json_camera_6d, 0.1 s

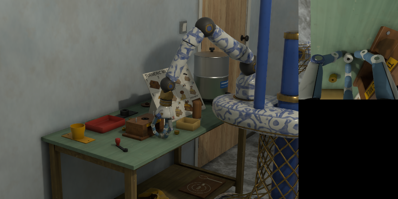R 66 169 2165, -9 96 27, -63 -26 73, 36, tips 0 -26 147, 23 13 146, -22 13 146. Base. Camera 750, 0 -97 -26
{"arm": {"position": [0.066, 0.169, 2.165], "rotation": [-0.772, 0.103, -0.628, -0.630, -0.264, 0.731], "gripper": 0.036, "thumb": [0.000, -0.026, 0.147], "index": [0.023, 0.013, 0.146], "middle": [-0.022, 0.013, 0.146]}, "base": [0.000, 0.000, 0.000]}

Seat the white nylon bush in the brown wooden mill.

{"arm": {"position": [0.066, 0.169, 2.165], "rotation": [-0.772, 0.103, -0.628, -0.630, -0.264, 0.731], "gripper": 0.027, "thumb": [0.000, -0.021, 0.147], "index": [0.020, 0.011, 0.146], "middle": [-0.019, 0.011, 0.146]}, "base": [0.000, 0.000, 0.000]}
